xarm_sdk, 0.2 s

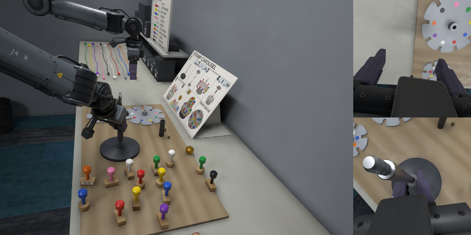R 247 -148 109, 30 54 -79, 87 -50 0, 19. L 304 222 170, 0 0 -100, 0 -100 0, 94. Base. Camera 246 -852 537, 23 85 -48, 97 -20 11
right.set_servo_cartesian([247.0, -147.9, 109.0, -179.6, -38.2, 60.0])
right.set_gripper_position(168)
left.set_servo_cartesian([303.6, 222.3, 170.0, -180.0, 0.0, 0.0])
left.set_gripper_position(850)
base.move(0.0, 0.0, 0.0)

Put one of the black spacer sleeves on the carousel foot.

right.set_servo_cartesian([247.1, -148.3, 94.1, -180.3, -38.3, 59.9])
right.set_gripper_position(0)
left.set_servo_cartesian([303.6, 222.2, 170.0, -180.0, 0.0, 0.0])
base.move(-0.1, 0.0, 0.0)
